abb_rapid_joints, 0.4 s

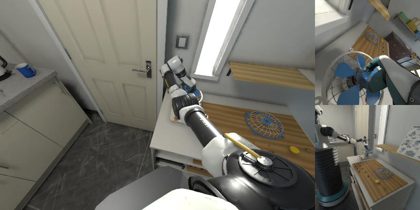R joints 59 17 36 -26 -111 111, 519 -493 183, -1 0 -100, -68 -73 1, 26, tips 16 25 124, 24 66 126, 6 66 126, -10 42 56, -22 42 51. Torso joints 384. Base. Head -26 47. Camera 72 -39 705, 60 -30 -74, -44 -90 1
MoveAbsJ [58.7,16.9,35.5,-25.6,-111.0,111.5], vmax, fine, tool0;
g_MoveTo 25.5;
Set_thumb [15.6,25.3,124.3];
Set_index [24.1,65.8,125.7];
Set_middle [6.4,65.8,125.6];
Set_ring [-9.8,41.5,56.3];
Set_little [-21.6,41.6,51.2];
Set_torso [384.5];
Set_base [0.0,0.0,0.0];
Set_head [-26.1,47.1];

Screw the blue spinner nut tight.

MoveAbsJ [58.7,17.0,35.7,-25.4,-111.0,111.2], vmax, fine, tool0;
g_MoveTo 30.2;
Set_thumb [15.3,24.9,124.3];
Set_index [24.1,69.8,125.7];
Set_middle [6.4,69.8,125.6];
Set_ring [-9.7,40.5,62.5];
Set_little [-21.6,40.6,55.2];
Set_base [0.1,0.0,0.0];
